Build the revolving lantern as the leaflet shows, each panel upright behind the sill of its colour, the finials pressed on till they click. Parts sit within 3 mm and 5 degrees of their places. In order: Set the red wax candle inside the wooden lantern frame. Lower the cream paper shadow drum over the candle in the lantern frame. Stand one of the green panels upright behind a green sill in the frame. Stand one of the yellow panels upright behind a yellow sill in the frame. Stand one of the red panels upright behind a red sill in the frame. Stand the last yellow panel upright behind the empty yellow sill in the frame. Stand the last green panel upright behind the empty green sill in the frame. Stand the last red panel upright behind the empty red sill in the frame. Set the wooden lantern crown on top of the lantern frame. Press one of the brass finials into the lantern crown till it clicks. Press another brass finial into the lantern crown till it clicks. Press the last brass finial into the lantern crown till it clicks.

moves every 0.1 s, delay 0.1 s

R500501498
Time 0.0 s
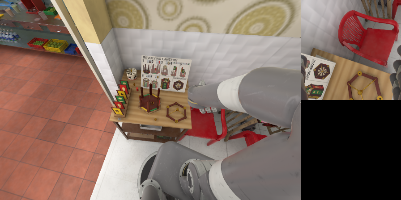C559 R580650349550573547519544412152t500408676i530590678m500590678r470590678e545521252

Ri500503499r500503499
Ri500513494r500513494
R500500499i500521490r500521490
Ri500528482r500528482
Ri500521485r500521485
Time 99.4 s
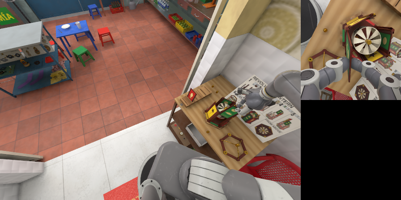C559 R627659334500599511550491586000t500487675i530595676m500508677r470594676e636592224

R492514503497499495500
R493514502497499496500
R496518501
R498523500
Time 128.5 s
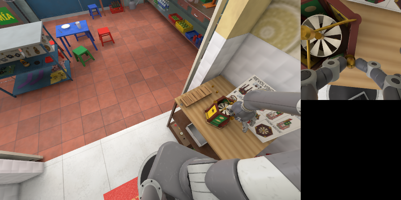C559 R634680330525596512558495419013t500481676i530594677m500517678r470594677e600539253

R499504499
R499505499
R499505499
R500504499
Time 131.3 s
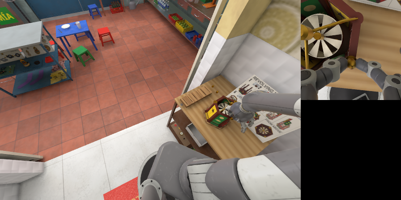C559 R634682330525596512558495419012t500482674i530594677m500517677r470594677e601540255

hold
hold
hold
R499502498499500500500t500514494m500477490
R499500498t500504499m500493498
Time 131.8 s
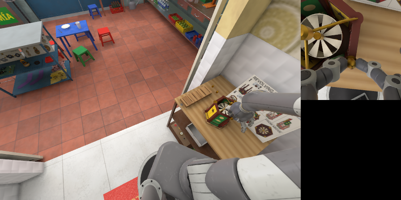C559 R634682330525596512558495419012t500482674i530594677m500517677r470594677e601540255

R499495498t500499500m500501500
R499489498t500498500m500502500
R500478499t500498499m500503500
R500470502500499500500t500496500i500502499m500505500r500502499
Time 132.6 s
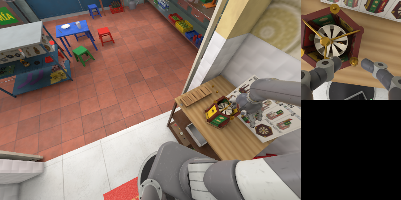C559 R635664339524596513563494422040t500468675i530610669m500531678r470610668e596536252

R504498546500494500500t500497500i500513490r500513490
R503504546500493500500t500498500i500511491r500510492
R503508546500493500500r500505495
R504510545501493499500
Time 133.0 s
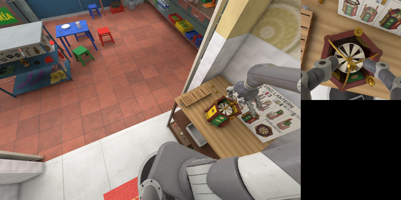C559 R636665360522597514570494429044t500465676i530623658m500532678r470623658e606546264

R503511545501492499500
R502512545501492499500i500501499e522540539
R503512545501493499500
R504512545501493499500r500501500
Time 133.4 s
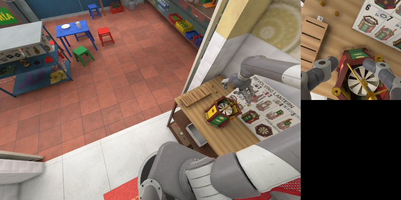C559 R638670381520597516578494437044t500465676i530624657m500532678r470624657e613559277

R504512545501493499500
R503512544502493499500
R503512544502494499500
R503512543501494499500
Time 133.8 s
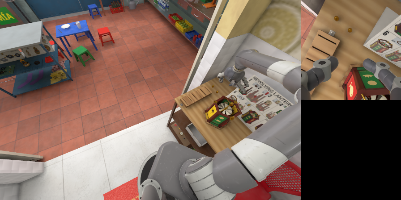C559 R639675401519596519584494446044t500465676i530625657m500532678r470625657e615574292

R502513538501495499500
R502513531502497499500
R502512520502498499500
R500511510502498499500
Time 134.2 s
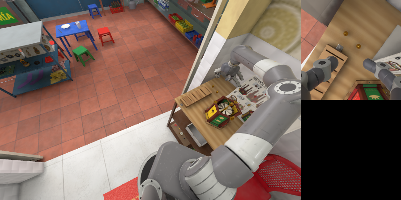C559 R641682416517596520587494451044t500465676i530625657m500532678r470625657e612587304

R499507503
hold
hold
hold
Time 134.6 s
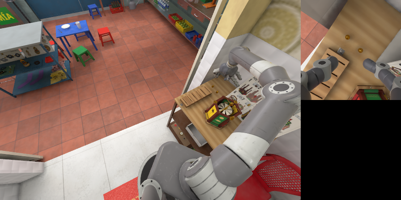C559 R641683417518596521587494452044t500465676i530625657m500532678r470625657e612588305

hold
B504500500
B516500500
B529500501
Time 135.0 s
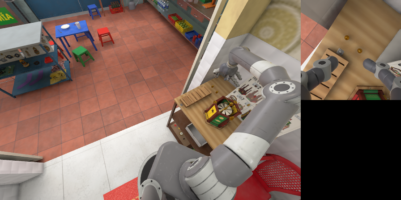C559 R641682417518596521587494452044t500465676i530625657m500532678r470625657e611588305

B532500505
B523500506
hold
hold
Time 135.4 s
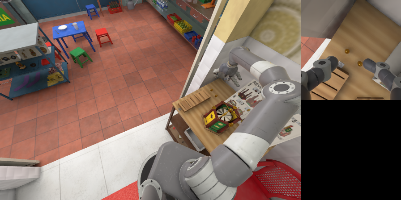C559 R640683416518596521587494452044t500465676i530625657m500532678r470625657e612588304

R500498496
hold
hold
hold
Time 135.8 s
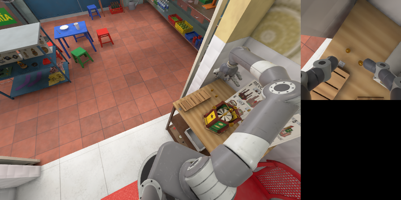C559 R641683417518596521587494452044t500465676i530625657m500532678r470625657e612588305

hold
hold
hold
hold
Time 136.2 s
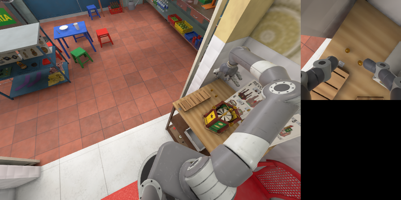C559 R641683417518596521587494452044t500465676i530625657m500532678r470625657e612588305

R499506498
R499514498500499500500
R499524500
R499532500501498500500
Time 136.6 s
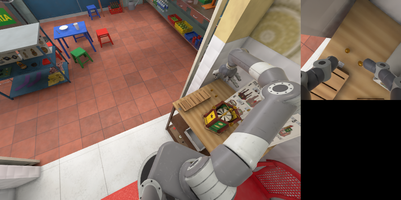C559 R641689417518596521588494453044t500465676i530625657m500532678r470625657e612592306

R500541499
R500545499
R499543500501499499500
R498537499
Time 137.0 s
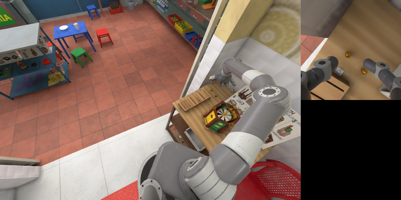C559 R641710417517596522589494455044t500465676i530625657m500532678r470625657e613603309

R498528498
R499518498
R498509499
hold
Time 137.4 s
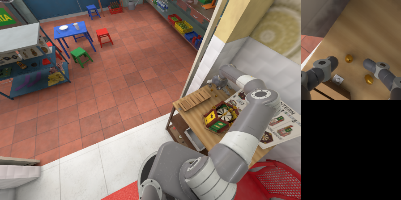C559 R641717417517596522589494455044t500465676i530625657m500532678r470625657e613608310

R499499498
R499499498500500500500
hold
hold
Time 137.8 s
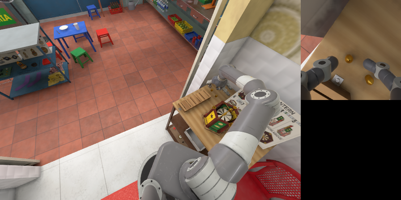C559 R641717417517596522589494455044t500465676i530625657m500532678r470625657e613609310

hold
hold
hold
R498498499
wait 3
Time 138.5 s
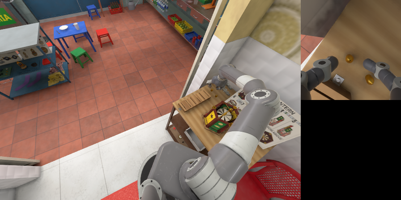C559 R641717417517596522589494455044t500465676i530625657m500532678r470625657e613608310

R499504499t500505500m500496500
R499509499
R499512499m500496500
R499513499t500504500m500496500
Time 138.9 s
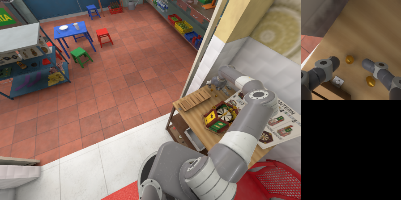C559 R641721418517596522589494455036t500469676i530625657m500529678r470625657e612611311

R498512498t500504500m500496500
R498509498t500504500m500496500
R499506499t500504500m500496500
Rt500504500m500496500
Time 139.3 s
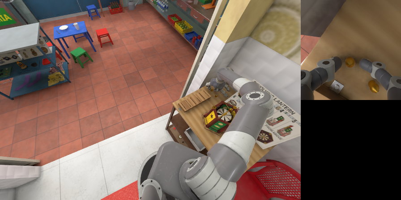C559 R641725418517596522589494455028t500473676i530625657m500525678r470625657e612614312

R498501498t500504500m500496500
Rt500504500m500496500
Rt500504500m500496500
Rt500504500m500496500
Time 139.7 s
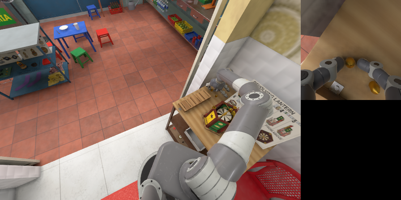C559 R641725417517596522589494455020t500477675i530625657m500520678r470625657e612614312

Rt500504500m500496500
R498499499t500501500m500496500
R498493499t500506498i500497503m500489496r500498501
R498486499t500514494i500494505m500478490r500495504
R499475498t500521491i500493506m500469484r500493506
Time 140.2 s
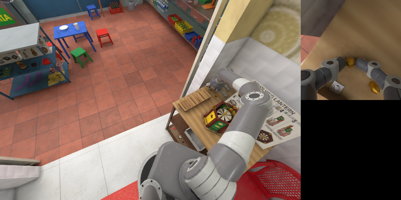C559 R641723417517596522589494455015t500479676i530624658m500517678r470623658e612612311

R499465498i500492506r500492506
R498457497t500521491i500492506m500470485r500492506
R498452496500499500500i500492506r500492506
R497449496i500492505r500492505
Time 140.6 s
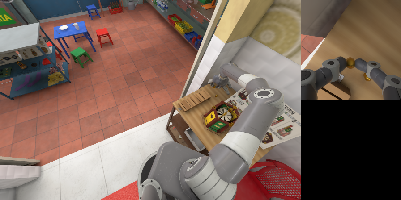C559 R641705417518596523589494455012t500481675i530613666m500516677r470614666e614600307

R496448495i500492505r500492505
R496449493i500492505r500492505
R495449491499499500500i500492505r500492505
R495450489i500492505r500492505
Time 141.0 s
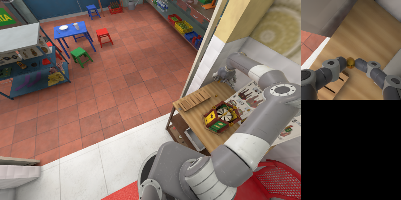C559 R640682414518596522589494456012t500481675i530604672m500516677r470604672e614585301

R493450488500499501500i500492504r500492504
R492451485500499501500
R492451483
R491452481500499500500i500497501r500497501
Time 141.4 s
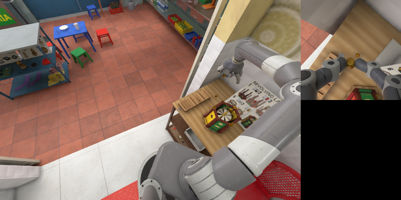C559 R637663409517596523590494457012t500481675i530597676m500516677r470597675e613571293

R489454479499498500500
R487456476
R487458472500499501500
R486460469500499501500
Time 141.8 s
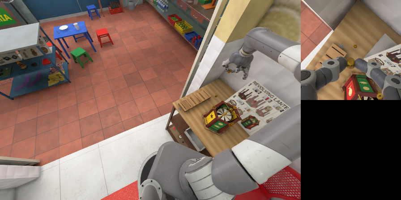C559 R632643399517596523591494458012t500481675i530594676m500516677r470594676e609557280

R484463466
R482467464499499501500
R481471461e495486476
R480475458499499501500e499491472
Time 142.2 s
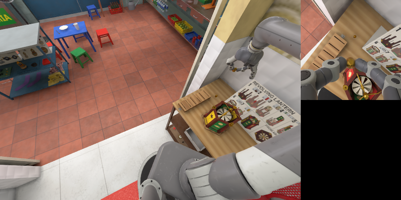C559 R626628384517596524591494460012t500481675i530594676m500516677r470594676e603544264

R480482456e503495471
R479495456e505499471
R480508457500499501500e503499474
R482523462e503501483
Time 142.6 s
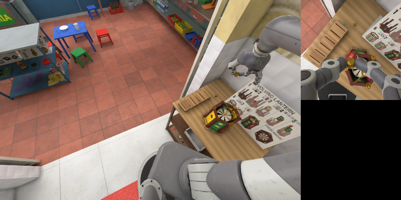C559 R617623366517596524592494460012t500481675i530594676m500516677r470594676e601539246

R485535469
R489543477
R492547483
R494549487
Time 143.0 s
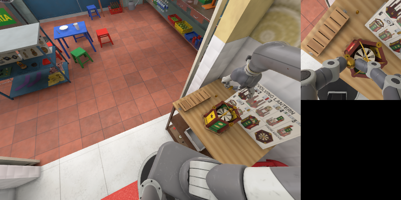C559 R611643353516596524592494461012t500481675i530594676m500516677r470594676e602540241

R495549490
R496549493
R497549495
R497545497
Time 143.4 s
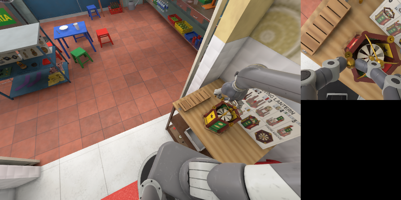C559 R610662351516596523592495461012t500481675i530594676m500516677r470594676e607544248

R498538498
R499528498
R499519498
R500509499
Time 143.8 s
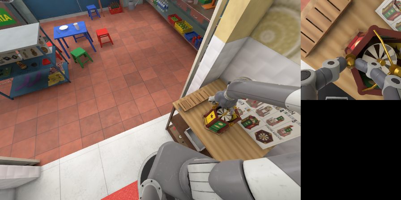C559 R610677350515596523592495461012t500481675i530594676m500516677r470594676e611549255

hold
R499500499
hold
hold
